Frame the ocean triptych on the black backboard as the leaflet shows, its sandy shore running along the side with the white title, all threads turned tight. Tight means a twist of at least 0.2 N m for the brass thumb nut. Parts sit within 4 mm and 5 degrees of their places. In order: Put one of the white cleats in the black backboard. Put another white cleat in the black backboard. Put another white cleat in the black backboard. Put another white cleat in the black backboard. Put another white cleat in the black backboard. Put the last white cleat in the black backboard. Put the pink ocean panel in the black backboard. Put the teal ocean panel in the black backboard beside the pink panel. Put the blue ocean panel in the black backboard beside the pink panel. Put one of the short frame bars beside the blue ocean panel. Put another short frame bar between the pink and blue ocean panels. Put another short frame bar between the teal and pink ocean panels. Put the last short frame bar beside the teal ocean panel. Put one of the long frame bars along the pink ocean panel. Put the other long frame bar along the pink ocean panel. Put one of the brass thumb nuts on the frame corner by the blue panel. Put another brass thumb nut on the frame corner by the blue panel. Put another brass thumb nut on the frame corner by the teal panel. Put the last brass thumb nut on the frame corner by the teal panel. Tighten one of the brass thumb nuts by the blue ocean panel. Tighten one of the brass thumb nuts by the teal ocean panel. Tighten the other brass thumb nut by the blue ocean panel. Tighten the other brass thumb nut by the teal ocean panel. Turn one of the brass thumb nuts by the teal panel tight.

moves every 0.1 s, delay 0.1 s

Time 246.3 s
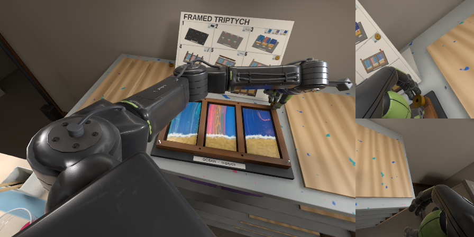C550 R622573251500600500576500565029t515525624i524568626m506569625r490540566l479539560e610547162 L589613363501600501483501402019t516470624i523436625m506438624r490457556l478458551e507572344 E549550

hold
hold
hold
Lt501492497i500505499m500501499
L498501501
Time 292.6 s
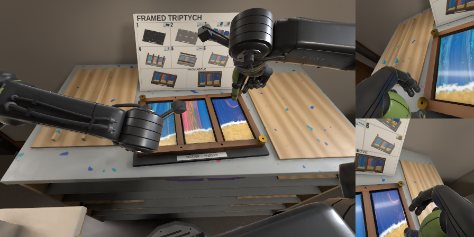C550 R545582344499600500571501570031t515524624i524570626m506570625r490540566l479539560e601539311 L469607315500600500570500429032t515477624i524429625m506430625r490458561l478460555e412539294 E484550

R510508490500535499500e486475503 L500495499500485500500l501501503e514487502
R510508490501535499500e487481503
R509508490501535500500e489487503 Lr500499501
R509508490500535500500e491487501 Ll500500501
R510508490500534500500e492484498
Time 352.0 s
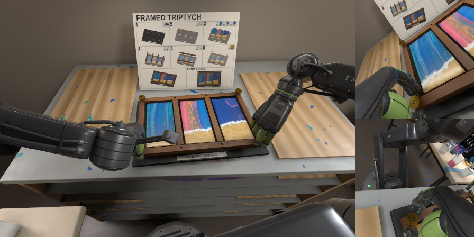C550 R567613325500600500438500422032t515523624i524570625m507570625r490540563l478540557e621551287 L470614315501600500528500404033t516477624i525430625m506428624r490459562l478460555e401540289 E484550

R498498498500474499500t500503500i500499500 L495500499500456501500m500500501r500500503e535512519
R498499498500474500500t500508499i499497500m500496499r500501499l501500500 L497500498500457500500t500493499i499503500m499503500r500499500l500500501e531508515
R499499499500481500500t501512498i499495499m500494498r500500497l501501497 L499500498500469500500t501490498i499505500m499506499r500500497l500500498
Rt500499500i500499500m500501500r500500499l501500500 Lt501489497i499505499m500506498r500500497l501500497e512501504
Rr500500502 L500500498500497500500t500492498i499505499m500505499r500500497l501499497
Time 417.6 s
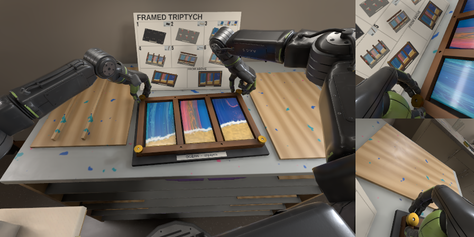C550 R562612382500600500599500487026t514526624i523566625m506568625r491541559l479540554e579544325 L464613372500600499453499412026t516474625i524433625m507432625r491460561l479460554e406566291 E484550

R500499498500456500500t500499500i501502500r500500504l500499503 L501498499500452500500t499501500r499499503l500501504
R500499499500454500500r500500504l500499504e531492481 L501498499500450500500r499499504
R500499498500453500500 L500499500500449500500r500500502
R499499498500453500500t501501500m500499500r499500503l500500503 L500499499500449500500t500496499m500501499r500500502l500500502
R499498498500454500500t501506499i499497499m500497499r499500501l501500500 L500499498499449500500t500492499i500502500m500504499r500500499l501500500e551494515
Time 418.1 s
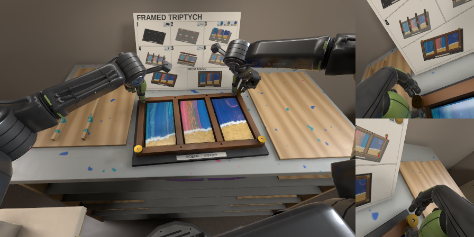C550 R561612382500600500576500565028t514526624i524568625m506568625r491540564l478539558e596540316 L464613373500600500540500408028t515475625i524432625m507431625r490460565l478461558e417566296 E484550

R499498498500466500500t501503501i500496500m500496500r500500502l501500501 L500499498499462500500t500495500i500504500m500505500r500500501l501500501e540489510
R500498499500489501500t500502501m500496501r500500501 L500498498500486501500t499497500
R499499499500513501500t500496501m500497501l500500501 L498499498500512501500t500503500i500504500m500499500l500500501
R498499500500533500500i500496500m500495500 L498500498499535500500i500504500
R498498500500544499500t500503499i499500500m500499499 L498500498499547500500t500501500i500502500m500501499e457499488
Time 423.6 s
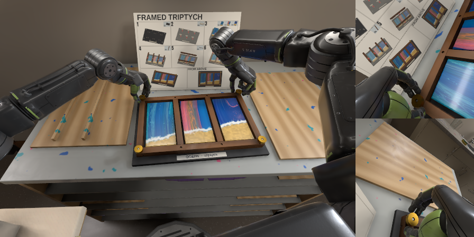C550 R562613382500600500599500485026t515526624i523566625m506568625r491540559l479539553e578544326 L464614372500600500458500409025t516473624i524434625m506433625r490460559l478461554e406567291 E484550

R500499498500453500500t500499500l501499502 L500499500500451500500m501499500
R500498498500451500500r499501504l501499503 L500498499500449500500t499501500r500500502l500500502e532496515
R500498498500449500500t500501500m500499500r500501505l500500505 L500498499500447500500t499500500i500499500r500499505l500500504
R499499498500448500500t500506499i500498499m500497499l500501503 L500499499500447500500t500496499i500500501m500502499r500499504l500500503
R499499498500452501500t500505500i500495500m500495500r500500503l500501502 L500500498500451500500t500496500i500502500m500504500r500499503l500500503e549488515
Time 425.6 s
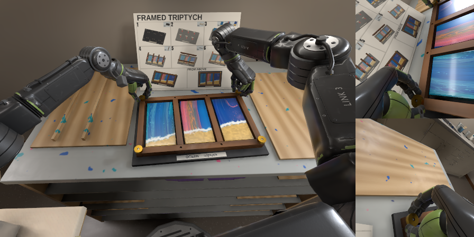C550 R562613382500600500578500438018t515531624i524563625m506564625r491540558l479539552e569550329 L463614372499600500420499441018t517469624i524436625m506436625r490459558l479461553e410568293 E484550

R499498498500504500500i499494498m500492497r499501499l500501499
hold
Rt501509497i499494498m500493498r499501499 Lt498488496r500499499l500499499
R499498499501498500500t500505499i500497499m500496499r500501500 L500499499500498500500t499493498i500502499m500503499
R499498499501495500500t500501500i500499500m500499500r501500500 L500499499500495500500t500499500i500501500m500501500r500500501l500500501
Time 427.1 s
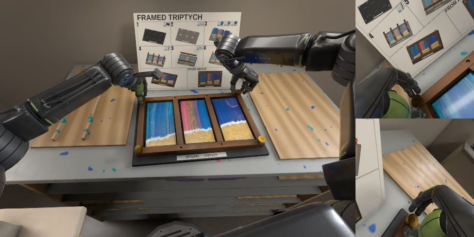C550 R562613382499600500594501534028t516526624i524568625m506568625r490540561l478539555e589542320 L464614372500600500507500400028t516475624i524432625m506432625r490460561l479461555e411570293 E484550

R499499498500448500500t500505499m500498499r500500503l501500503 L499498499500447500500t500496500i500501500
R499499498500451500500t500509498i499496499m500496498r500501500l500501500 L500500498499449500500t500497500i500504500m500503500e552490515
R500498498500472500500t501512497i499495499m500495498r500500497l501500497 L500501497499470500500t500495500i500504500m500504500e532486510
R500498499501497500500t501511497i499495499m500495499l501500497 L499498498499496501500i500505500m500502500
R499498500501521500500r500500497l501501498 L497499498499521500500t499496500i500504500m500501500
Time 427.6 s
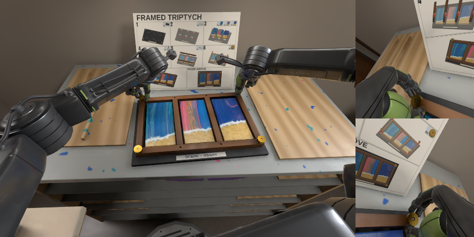C550 R561613381500600499538500593020t516530623i523565625m506565624r490540564l479539557e605542308 L463613373500600501580501440022t516471624i524435625m506433626r490460566l479461559e431566300 E484550

R499498500500537500500t500510497r500500497l500500498e473494522 L498500498499539500500t500497499i500502499m500502499e462499490
R500498500500545500500l500500498 L498500498500547500500t500492497i499503498m500505498r500500498l500499498
R500498501500547500500t501511498i500495499m500496499r500500497l500500498 L498499498500548500500t500487496i499505498m500506498r500500497l501500497
R500498500500546500500l500501498 L499499498500548500500t499488496l501500497e467500486
R501498500500546500500t503511497r499501498l500501498 L499499499500548500500r500500497l501499498
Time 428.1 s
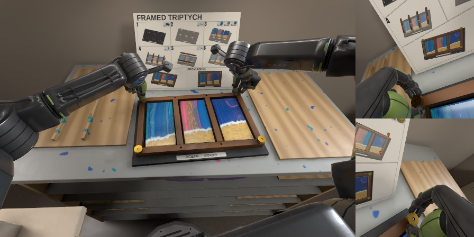C550 R561613382500600499585501553019t514530624i523564625m506564625r491540560l479539554e593541318 L464614372500600500526500403018t517469624i524437625m507436625r490459564l479461558e414566295 E484550

R500498500500544499500 L498499499500546500500r500500497l500500498
R500498499500540499500 L498499499500542500500m499505498l500500498
R500498499501530500500m500495498r500501499l500501499 L499499500501532499500r500500497l500500498
R500498499500515500500 L499499500501516499500
R500498499500505500500 Lt498488497r499499497l500499498
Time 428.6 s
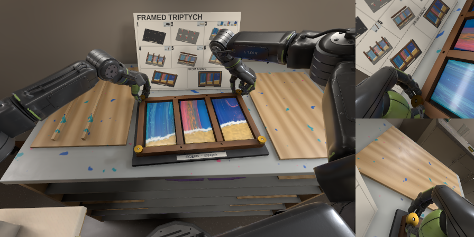C550 R562613382500600500599500483019t514531624i524564625m506564625r490541558l479541552e578545326 L464614372500600500450500413017t517469624i524438625m506436625r491460560l479460554e406566291 E484550

Rt504511497i499496499r500501499
hold
R500498499500498500500t502506499i499498499m500498499 L499499500500498500500t499494498i500502499m500502499
R499498499500494500500t499500500i500499500m500500501r500499500 L499499500500494500500t500500499i500501500m500501500r501500501l500500501
R499498500500485500500t499498500i500502500m500502500 L499499499500484500500t500502500i500498500m500498500
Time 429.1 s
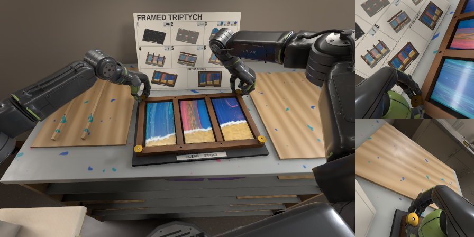C550 R562613382499600500598500480019t515530624i524564625m506564625r490542556l478541551e578545326 L464614372500600500448500415017t516469624i524438625m506436625r490459557l478459552e406567291 E484550

R499498500500471500500t499497500i500503500m500503500 L499499499500469500500t500503500i500496500m500497500
R499498499500461500500e525489487 L499499499500458500500m500497500
R500499497500457500500 L500498499500453499500
R500499497500456500500t500499500r500499502l500499501 L501498498500452499500i500499500m499500500
R499499498500456500500m500501500r500499504l501498503 L501499499500452500500m500501500r499501502l500500501
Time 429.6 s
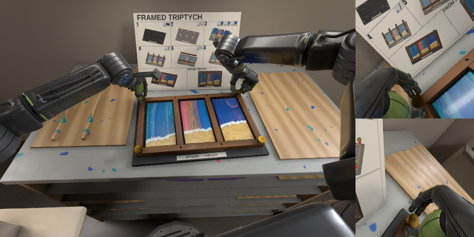C550 R562613382500600499594500535025t514527624i524567625m506567625r490541557l478541551e588541320 L464614372500600500504500400025t516473624i524434625m506433625r491459558l478459553e410566293 E484550

R499499498500456500500t501502500m500499500r500500509l501498508 L501499499500452500500t499499500i500499500m501500500r499501508l501502506
R499499498500455501500t502507499i500498500m500498500r500500506l501499506 L500499499500452500500t499495499i499501500m501501500r499500506l501501505e547496514
R499498498500464501500t501504500i500496500m500496500r500500505l500500505 L500499498500460500500t499497501i500503501m501504501r500500505l500501505e543490512
R500498499501485500500t500499500m500496500 L500498498500482501500t499502501l500500502
R500498500501509500500i500496500m500496500 L498499499499508501500i500504500m500499500
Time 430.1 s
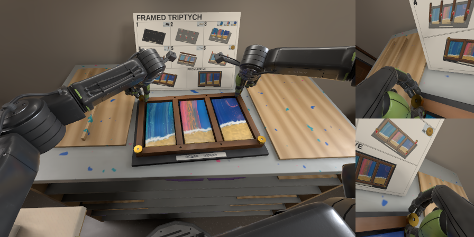C550 R561613381500600499540501592021t516530624i524566625m506566625r490540565l479539558e604542308 L464614373500600501578500438022t515471624i524434625m506434625r490460565l479461559e430564300 E484550

R499499500500531500500t499500500i500501500m499500500 L498500499499531500500t500498499i500501499m499502498
R498498499500545500500t500507499i500499500m500499500r500501499l500500499e466494527 L499500498500545500500t501492498i499503499m499504498r500500499l500500499e457498489
R499498499500551500500t501511498i499497499m500497498r500500497l500500497 L499499497500551500500t501487497i499504499m500506499r500500497l501500497
R500498499500552499500t501513496i499495498m500494497 L500498498500551500500t501487497i499506499m500506499
R500498499500550499500m500493497r500500497 L500499498500550500500t499488497i499506498r500500497
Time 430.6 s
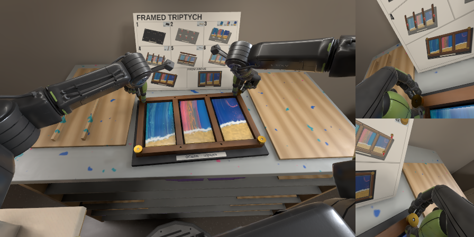C550 R561613382499600500583501556020t514529624i524564625m506565626r490540565l479539558e594541317 L464614372499600500533500406019t516470624i524436625m506436625r490460565l479461559e415563296 E484550

R500498499500548500500t503512497i499494499r500500497l501501498 L500499498500548500500i499507498m500506498r500500497l501500497e478498489
R500498499500544500500i499494499l501501498 L500499498500544499500
R500498499500541500500r500500497l501501498 L500499499500541499500r500500497
R499498499500530500500t503512497r500500497l500500498 L500499499500530499500i499506498r500500497l500500498
L500499499500513499500
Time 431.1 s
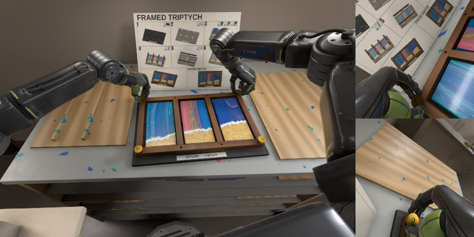C550 R562613382499600500596501473018t514530624i524563625m506564625r491540560l479540555e576546326 L464614372499600500450500413018t515469624i524437625m506436625r490460561l480461555e406564291 E484550

Rt503510497i499495498r499501498l500500498
R499498499500500500500t503512497i499494498m499493498l500501498 Lr500499498l500499498
Rt503508498i499496499m499495499r500501498
Rr500501499 Lt499489497i499505499
R499498498501498500500t501503499i500498499m500498499 L500499498501498500500t500495499i500502500m500503499l500500501
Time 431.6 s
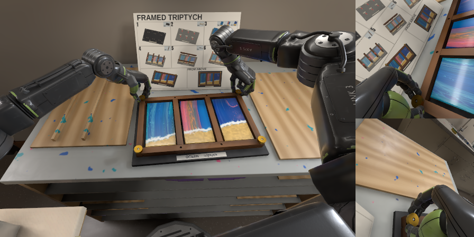C550 R562613382499600499593500463018t515531624i524563625m506564625r490541557l479541552e574547327 L464614372500600500441500419018t515470624i524437625m506437625r491460557l479460552e406565291 E484550

R499498499501494500500t500499500i500499500m501500500r500500501l500499501 L500499499501494500500t500501500i500499500m500499500r500501501l500501501
R499498499500483500500t500497500i500502500m501502500r500499501 L500499498500484500500t500502500i500498500m500498500
R500498499500470500500t500497500i500503500m501503500 L500499498499470500500t500504500i500496500m500496500e504506501
R500499499500461500500t500497500 L499499499500460500500
R500499498500455500500 L499499499500454500500
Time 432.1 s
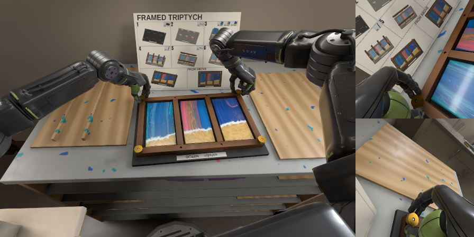C550 R562613382499600500599501488023t515528624i524565625m506567626r490540558l478540553e579544325 L464614372500600500463500407023t515472624i524435625m506434625r491461558l479461553e406565291 E484550

R500499498500451500500i500501500r500500502l500500502e532489482 L500499499500451500500t501501500
R500499498500450500500t500499500r500501505 L501498499501450500500
R499499498500450500500t500501500m500499500r500500508l501499507 L500498500501449500500t500498500i500501500m500501500r499499508l500500507
R499499498500449500500t501505499i499497499m499497499r500500505l501499505 L499498500500448500500t500493499i499503499m500503499r499499507l500500506e550498516
R500498498500456500500t500504500i500495500m500495500r500500504 L499499499499455501500t500490498i499504499m500504499r499498502l500499502e548489513
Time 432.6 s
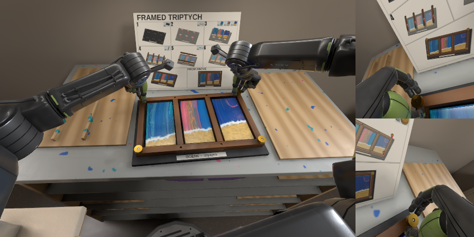C550 R561613382500600499570501571026t515526624i524567625m507568625r490541563l478540556e597541315 L464613373501600500550500413026t515474624i524433625m506432625r491461560l479461554e420566297 E484550

R500498498t500499500i500496500m500495500l500500501 L499498498500476501500t500496500i500504500m500505500r500500502l500500502
R500498499501501500500i500497500m500496500 L498498498500501501500t500502501i501500501m500499501
R498499499500519500500t500502500i499500500m500500499 L497499498500523500500t501498500m500503499e477497496
R498499499500530500500t501508498i499498499m500498498r500500498l500500499 L498500498500537500500t501492498i499502499m500504498r500499498l501499498
R499498499500535500500t501512497i499496499m500496498r500500497l501500497 L498499498500542500500t501488496i499504498m500505497r500500497
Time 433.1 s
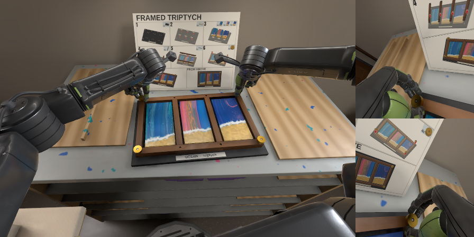C550 R561613382500600499549500587022t515527624i524563625m506563625r490541566l479539559e602541310 L463614373500600500570500428021t515471625i524436626m506434626r490460565l478461559e426563299 E484550

R500498499501535500500t501512497m499493497 L499499498500543500500m500504498r500500497
R500498499500534500500t501508498m499494498r500500497 L499499499500543500500t499488497i499505499m500506499r500500497l501500498e470499488
R500498499500531500500t501506499i500498499r500500497l500500498 L499498499500539500500m500506499l500500498
R500498499500519499500l500500498 L499498499501523500500t498488497r500500497l500500498
Rr500500497l500500498 L499499500501508500500r500500497l500500498
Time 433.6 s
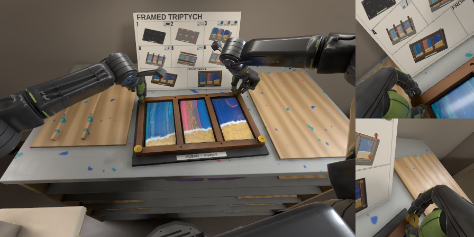C550 R561613382499600500591501541019t515530624i523562625m506564625r491541562l479539556e590541319 L464613372500600500500500400018t517469624i523436625m506436625r490460561l479460556e409563293 E484550

Rl500501498
Rt501508498r499500497l500501498 Lr500499497l500499498
Rt501509498i500497500m500494498l500501498
Rt501511498m500493498r500501498l500501498
Rt501511497i499496499r500501498 Lt497488496i500504499r500499499l500499498
Rt501507498i499498499m500494498l500501499
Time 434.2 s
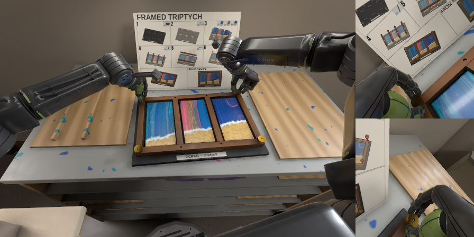C550 R561612382500600500593500536018t515530624i524562625m506563625r490541558l478541552e589541320 L464613372500600500493500400018t517469624i523437625m506436625r490459557l478459552e408563293 E484550

Rr500501499l500501499
Lr499499499
Rr500502499
Rm500495498
R499498498t500503499i500499500m500498499r499500500 Lt499494498i500502499m500502499
R499498498500498500500t500499500i500501500m500501500r500499500 L499499499500499500500t500501500i500499500m500499500r501500500
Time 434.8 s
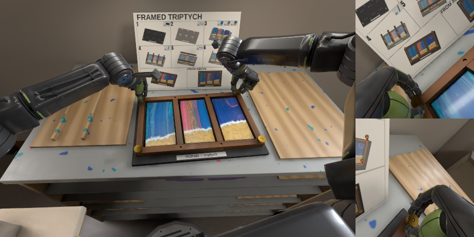C550 R561612382500600500593500536019t515529624i523562625m507563625r490543556l478542551e588541320 L464613372500600500493500400018t516469624i524437625m506436625r490458556l478458551e408563293 E484550

R499498498500489500500t500497500i500502500m500502500 L499499499500487500500t500502500i500497500m500497500
R500498498500475500500t500495500i500504500m500504500 L499499499500469500500t500504500i500495500m500495500
R500498498500466501500i500504500m500504500e525496483 L500499499500458500500t499506500i500494500m500494500r500502502l500501502
R500499498500464501500t500499500i500501500m500501500 L501498499500455500500t499503500i500498500m500499500r500502506l500501503
R500499498500464500500i500501500m500501500r500499502l500498504 L501498499500455500500
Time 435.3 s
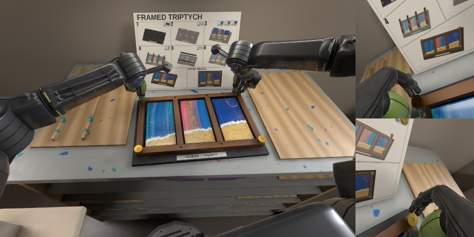C550 R561612382500600499572501569028t514524624i523567625m507568625r490542556l478542551e596541316 L464614373500600500540500408029t516475624i524432625m506431625r491459557l478459552e415563296 E484550

R499499498500464500500r500498506l500499503 L500499499500455500500i500501500m500501500l501501505e547498512
R499498498501473500500i500501501r500499505l501498506 L500499498500467500500r500500502
R499498498501488500500 L500498498500485500500i500499500r500500502l500500503
Ri500501500r500500502l500500503 Ll500500502
R498498499500500500500r500500502l500500502 L498499498r500500502
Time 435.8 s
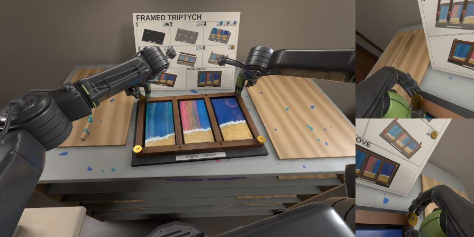C550 R561613381500600500535500594028t515525624i523568626m507569625r490541561l479539557e605542307 L463614373500600500582500443029t515475624i524432625m506431625r491460563l478460557e432563301 E484550

Rl500500502 Lr500500502
Ri500499500m500498500r500500504l501499502 Lt500499500m500501500r499500502l501501502
R500498499t500504500i500496500m500495500 L500499499t500495500i500504500m500505500
R499498500m500495500
R498498500i500496500m500495500 L498499499t499495500m500505500
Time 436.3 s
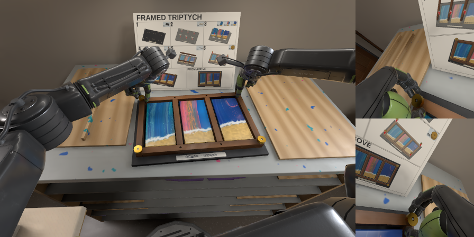C550 R561613381500600500535500594024t515527624i523566625m507566626r490540566l479539559e606542307 L464614373500600500582500443024t516473624i524433625m506434625r490460566l479461560e432563301 E484550

Rt500498500i500496500m500496499 Lt499496500i500504500m500499500
Rt501505499i500498499r500500499 L499499499500504500500t500501500
Rt502516496i499494498m499492497r500500497l500501498 L500500498500512500500t500501500i500504501
Rt503527491i498489496m499487494l500500497 L499500498501517500500t501492498i499502499m500505499l500500499
Rt503523492i498490497r500500497l501500497 L499499498501519500500t501482495i499506498m500510497r500500497l500500498
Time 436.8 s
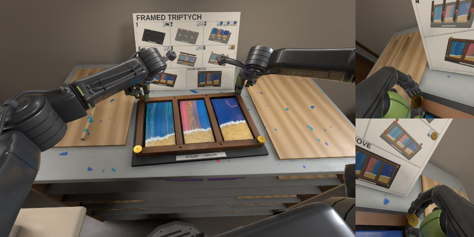C550 R561613381500600500535500594018t515530624i523562625m506563625r490540565l479539558e605542307 L463614373500600500575500434022t515472625i524437626m506434625r490460566l479461560e429563300 E484550

Rt502518494i499491497m500488495r500500497l501500497 L499499498500519500500t501483495l501500497
Rt501517495m500489496 L499499499500519500500t500487496m500506498r500500497
Rt501516495i499492498r500500497l500500498 L498499499500519500500t499486496i499507498m499507498r500500497l501499497e483497495
Ri499493498m499490496r500500497l500500498 L498499499500519500500t498484495i499508497m499507497
Rt501515495l500500498 L499499499500519500500t497482494i499509497m500508497r500500497l500500498
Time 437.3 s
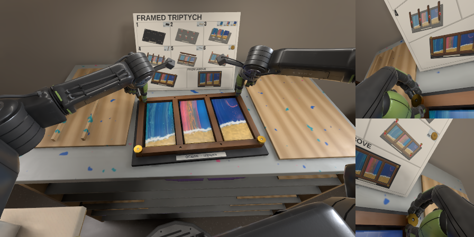C550 R561613382500600500535500594017t515530624i524562625m507563626r491540560l479539555e606542307 L463614372500600500547500411017t518469624i524437625m506437625r490460562l479460556e419563297 E484550

Rt500514496i499494498r499501497l500501498 L499499499500519500500t497480493r500499497l500500498
Rm500491496 L499499499500519500500t497479492i498510497m500508496l500500498
Rt500513496l500501499 L499499499500519500500r500499497l500499498
Rr500501499l500501499 L499499499501516500500t496480493i498509497r500499498l500499498
L498499499501511499500i499510497
